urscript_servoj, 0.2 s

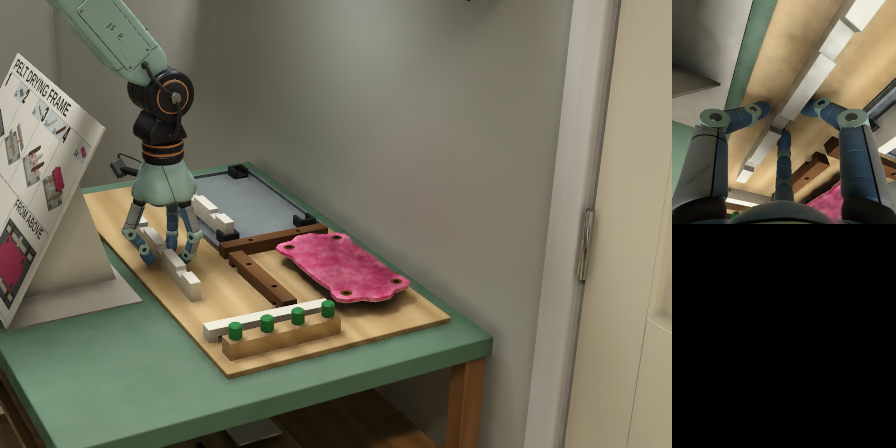R joints -4 44 94 0 37 8, 538 41 28, 0 0 -100, 100 -7 0, 39, tips 0 -27 146, 25 14 145, -24 14 146. Torso joints 319. Base. Camera -38 -1390 732, 48 79 -39, 86 -51 3
servoj([-0.0743, 0.7664, 1.6448, -0.0085, 0.6540, 0.1474])
rq_move(185)
set_thumb([0.000, -0.027, 0.146])
set_index([0.025, 0.014, 0.145])
set_middle([-0.024, 0.014, 0.146])
set_torso([0.319])
set_base([0.000, 0.000, 0.0000])

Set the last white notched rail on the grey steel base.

servoj([-0.0743, 0.7690, 1.6488, -0.0085, 0.6463, 0.1474])
rq_move(180)
set_thumb([0.000, -0.029, 0.146])
set_index([0.025, 0.015, 0.146])
set_middle([-0.025, 0.014, 0.147])
